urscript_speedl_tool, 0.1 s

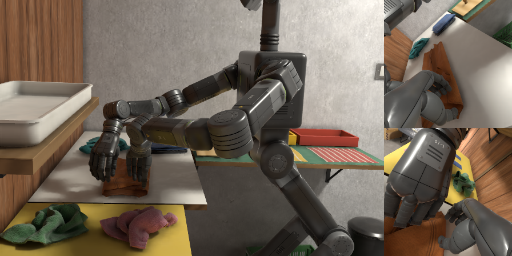R -247 430 1247, 0 100 0, -15 0 -99, 39, tips 15 20 124, 21 73 125, 4 74 125, -13 74 122, -28 76 109. L -134 436 1229, 0 100 0, 17 0 -99, 39, tips 15 -20 125, 21 -74 125, 4 -74 125, -12 -74 122, -28 -76 109. Base. Camera 1283, 1 20 98, 100 -5 0

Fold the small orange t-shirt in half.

speedl(in_tool([0.016, 0.065, 0.057, -0.05, 0.05, -0.14]), a=5) # right
rq_move(153) # right
set_thumb([0.000, 0.000, 0.000]) # right
set_index([0.000, 0.000, 0.000]) # right
set_middle([0.000, 0.000, 0.000]) # right
set_ring([0.000, 0.000, 0.000]) # right
set_little([0.000, 0.000, 0.000]) # right
speedl(in_tool([0.004, -0.004, 0.050, 0.01, 0.02, 0.07]), a=5) # left
rq_move(152) # left
set_thumb([0.000, 0.000, 0.000]) # left
set_index([0.000, 0.000, 0.000]) # left
set_middle([0.000, 0.000, 0.000]) # left
set_ring([0.000, 0.000, 0.000]) # left
set_little([0.000, 0.000, 0.000]) # left
set_base([0.000, 0.000, 0.00])
